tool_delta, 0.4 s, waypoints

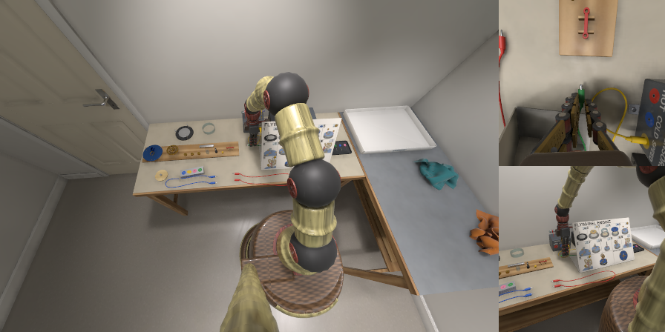R 23 870 608, 2 99 -10, -17 10 98, 10. Base. Camera 926, 0 89 45, 100 0 0

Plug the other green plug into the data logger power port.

R501499488500500500490 B500500500
